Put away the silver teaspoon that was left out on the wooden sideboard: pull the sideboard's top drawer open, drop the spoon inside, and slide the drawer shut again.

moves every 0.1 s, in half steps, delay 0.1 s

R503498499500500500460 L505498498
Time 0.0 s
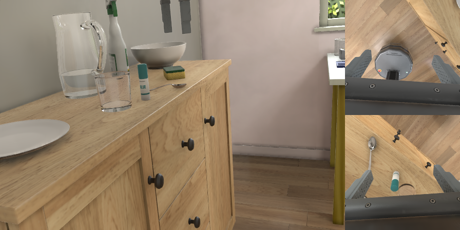C517 R504513478500600500537500407110e561467523 L487494363500600500463500593110e555465353

R505506498499502502500
R509518500498508504500
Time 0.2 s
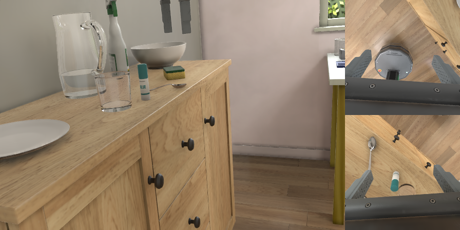C517 R503513478500600500537500407110e561467523 L487494362500600500463500593110e555465353

R517538501498514508500
R523562502496522514500
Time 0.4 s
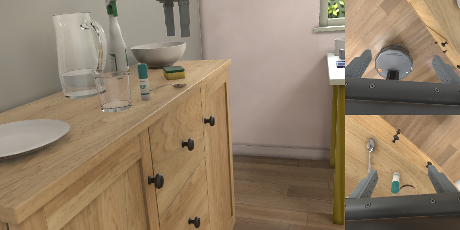C517 R504516478498600499533500406083e562468523 L487494362500600500463500593110e555465353

R525578503492528516500
R527588504492532516500
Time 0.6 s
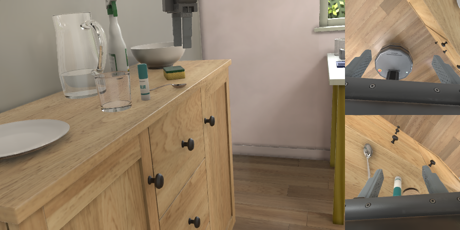C517 R507524478493600498524500403070e568471524 L487494362500600500463500593110e555465353

R527592504492532516500
R524596505492532518500
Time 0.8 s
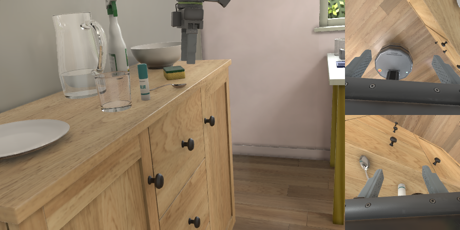C517 R510535479486599496512498401070e575476523 L487494363500600500463500593110e555465353

R521600507492532518500
R518600508492532518500
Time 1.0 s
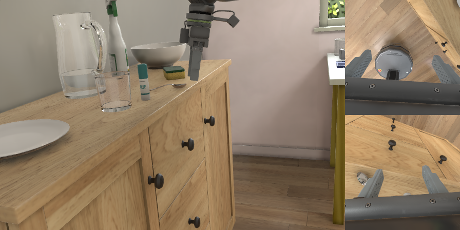C517 R512546480479598495499494400070e584483521 L487494362500600500463500593110e555465352

R514602509492532516500
R510604511491532515500
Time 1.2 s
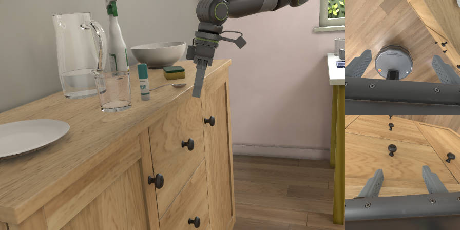C517 R513558481472596495488491401070e593490516 L487494362500600500463500593110e555465352

R508600512491530515500
R508592510491528514500
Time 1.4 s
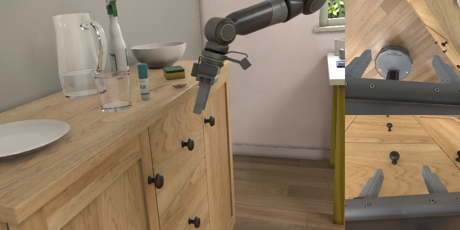C517 R514569482466594495476486404070e598496510 L487494362500600500463500593110e555465352

R507574508492522512500
R506550505496514509500
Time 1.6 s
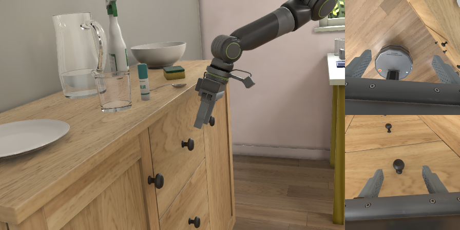C517 R515580483461592495467482407070e602501504 L487494362500600500463500593110e555465352

R503524503498508504500
R502506501499504502500
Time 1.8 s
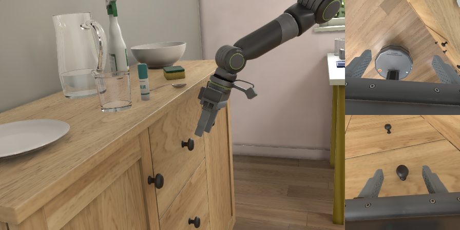C517 R515584484459591496464479409070e603503501 L487494362500600500463500593110e555465352

hold
R503498499
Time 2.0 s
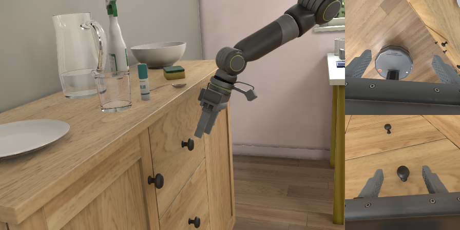C517 R515585484458591496463479409070e603503500 L487494362500600500463500593110e555465352

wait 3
R503496499
hold
hold
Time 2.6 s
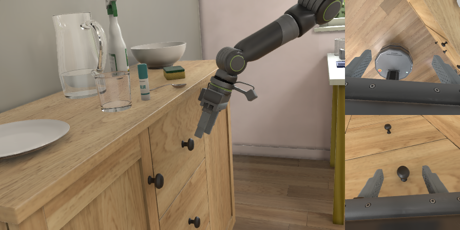C517 R515585484458591496463479409070e603503500 L487494362500600500463500593110e555465352

hold
R496504500
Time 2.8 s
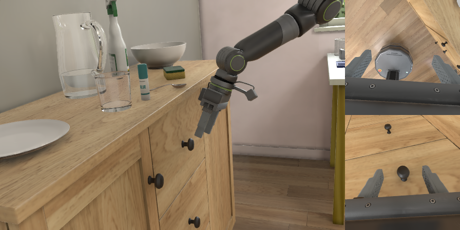C517 R515585484458591496463479409070e603503500 L487494362500600500463500593110e555465352

R488512501
R479522502
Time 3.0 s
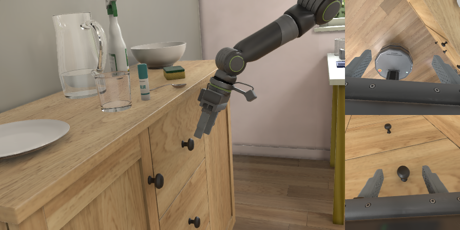C517 R514586484458591496463479409070e603503500 L487494362500600500463500593110e555465352

R474530503
R470532504
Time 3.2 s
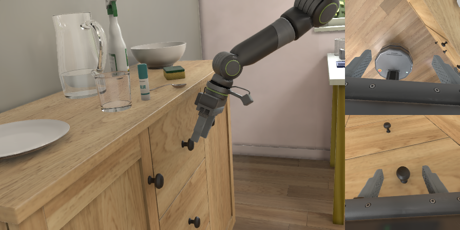C517 R512589485458591496463479409070e600505498 L487494362500600500463500593110e555465352

R472530504500500500460
R479524503500500500460
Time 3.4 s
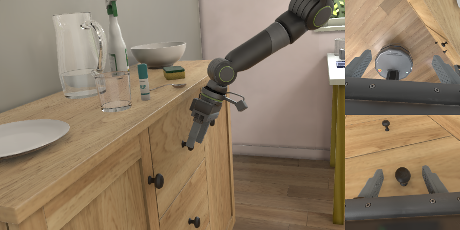C517 R508593485458591496463479409070e596506496 L487494362500600500463500593110e555465352

R486516502502500501460
L504498500
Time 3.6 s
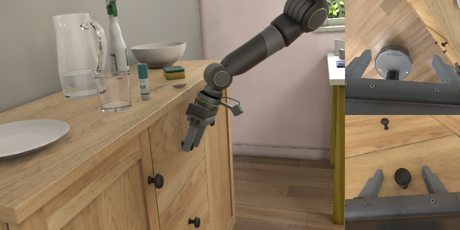C517 R505595486458591496463479409067e592507494 L487494362500600500463500593110e555465353

R501498498500500500460
R503498499500500500460
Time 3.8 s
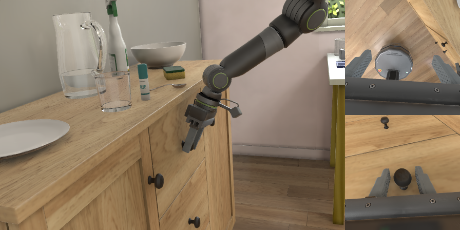C517 R505596486458591496463479409037e591508493 L487494362500600500463500593110e555465353

R502498501500500500470
hold
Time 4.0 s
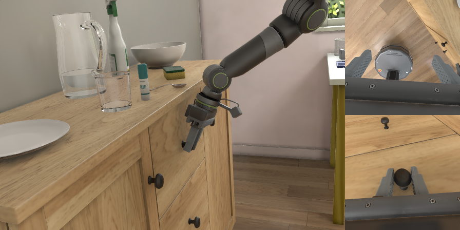C517 R505596486458591496463480409029e591508493 L487494362500600500463500593110e555465353

hold
R511498494
R524498491
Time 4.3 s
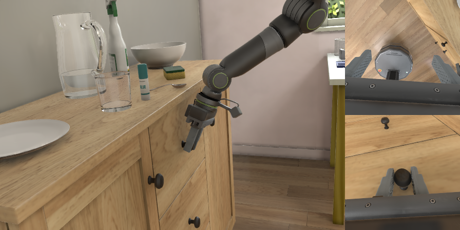C517 R505596486458591497463480409029e591508493 L487494362500600500463500593110e555465353

R544498481
R563498474
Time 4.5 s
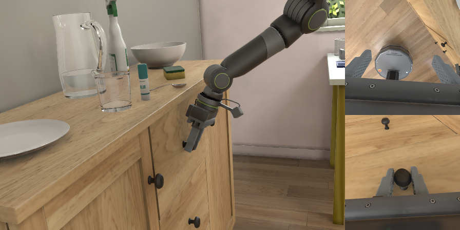C517 R506596485458591497463480409029e592508493 L486494363500600500463500593110e555465353

R580498466
R587498463
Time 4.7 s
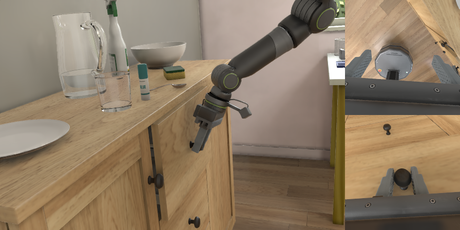C517 R513596483458591498463480409029e597508493 L486494363500600500463500593110e555466353

R589498464
R587498463
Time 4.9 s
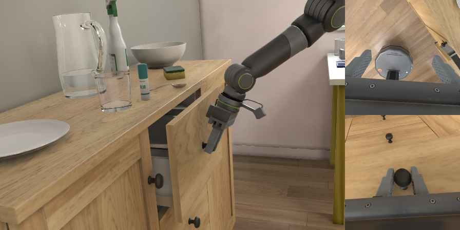C517 R521596479458591498463481409029e605508492 L487494362500600500463500593110e555466353

R587498463
R589498464
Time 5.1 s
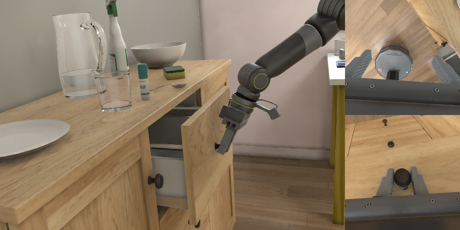C517 R530596476458591498463481409029e613508489 L487494363500600500463500593110e555466353

R589498464
R589498464
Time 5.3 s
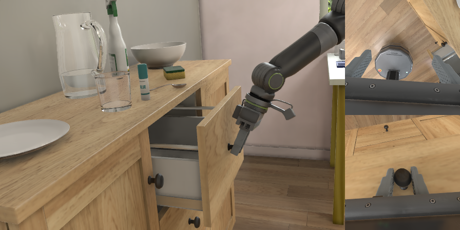C517 R538596472457590498463481409029e621507486 L486494363500600500463500593110e555465353

R584498466
R575498471
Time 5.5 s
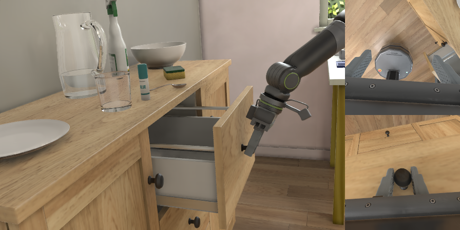C517 R547596469457590498463481409029e629506483 L487494363500600500463500593110e555465353

R557498478
R540498485496500498540
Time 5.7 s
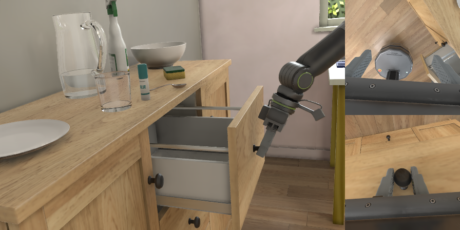C517 R553596466457590498463481409029e635504479 L487494362500600500463500593110e555465353

R525498489496500498540
R517498492496500498540
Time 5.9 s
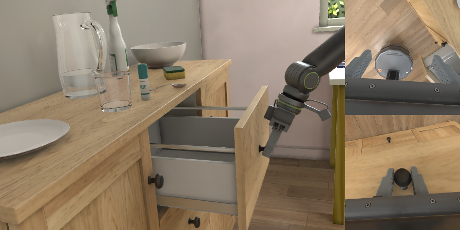C517 R556596465457590498463481409029e638503477 L487494363500600500463500593110e555465353

R513498495496500498540
R503498497496498500530
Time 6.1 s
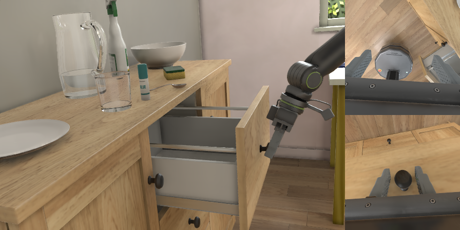C517 R557596464458591498463480409051e639503477 L487494363500600500463500593110e555465353

R500500500
R500500500500500500500
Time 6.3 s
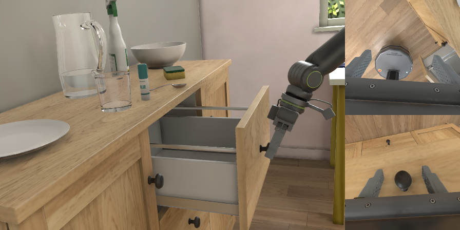C517 R557596464458591496463479409069e639503477 L487494362500600500463500593110e555465353

hold
hold
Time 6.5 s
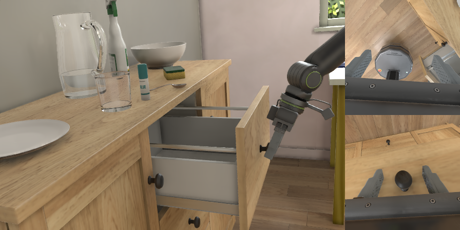C517 R557596464458591496463479409074e639503477 L487494363500600500463500593110e555465353

hold
hold
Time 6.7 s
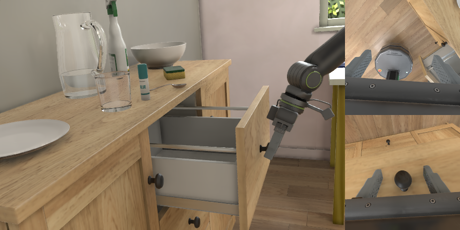C517 R557596464458591496463479409074e639503477 L487494362500600500463500593110e554465353

hold
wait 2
R505484503
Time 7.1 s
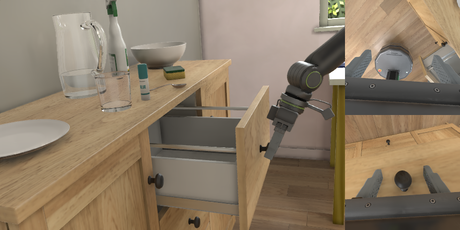C517 R557596464458591496463479409074e639503477 L487494362500600500463500593110e555465352

R509468504501498498500
R515444507500498496500
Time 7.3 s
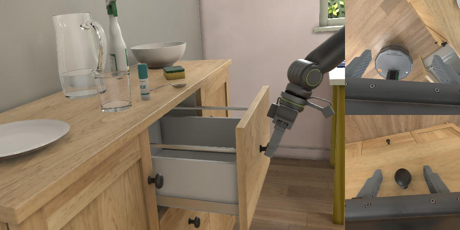C517 R558594465458591496463480409074e639502478 L487494362500600500463500593110e554465353

R515424509500496496466
R519410511501496494500
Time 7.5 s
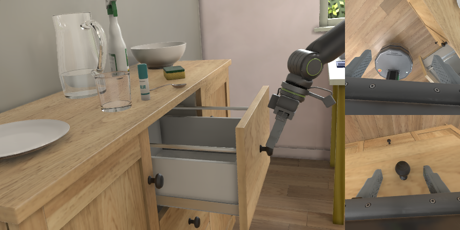C517 R559587466460592496464480409074e642500480 L487494363500600500463500593110e555465353

R521402512502494492500
R516398512501494489500
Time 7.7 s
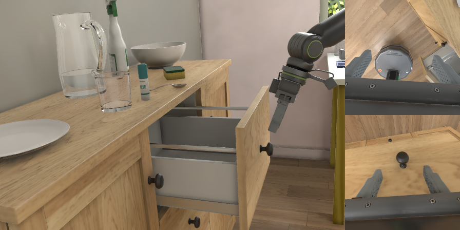C517 R561576467463593496465482408068e645496484 L487494363500600500463500593110e555465353

R509398515501492489500
R491406520501490487500
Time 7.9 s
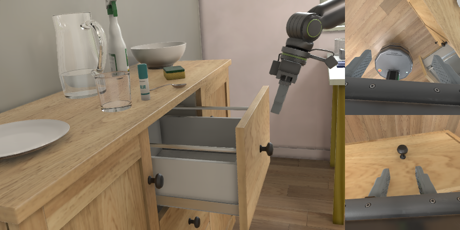C517 R562565469467594495467483407040e647491490 L487494363500600500463500593110e554465353

R470416528501488487500
R442436535501488487500
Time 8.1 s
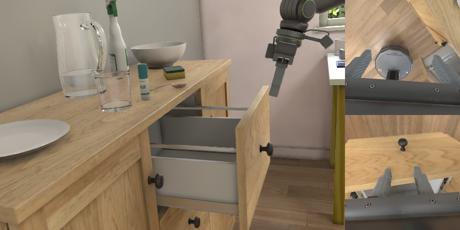C517 R561555471472596494470485406040e643486501 L487494362500600500463500593110e554465353

R421456536503486488500
R413470537503486488500
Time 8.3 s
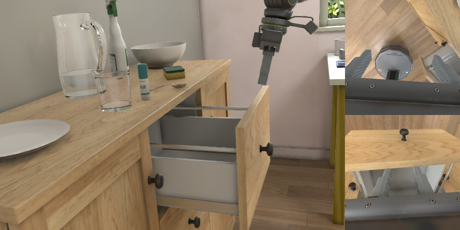C517 R553549475476597493474487404040e630480516 L487494363500600500463500593110e554465353

R411474536505488489500
R411476536504490491500
